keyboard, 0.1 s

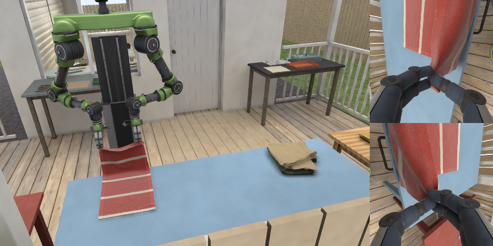R -553 853 1396, 15 76 -64, 18 -65 -73, 0, tips 0 -2 140, 12 2 143, -12 6 146. L -325 851 1452, 16 75 -64, -18 66 73, 0, tips 0 6 142, 12 -6 145, -12 -6 145. Base. Camera 1857, -2 45 89, 100 4 0

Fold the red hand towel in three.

R> a1 r1 w3 L> a1 r1 w3
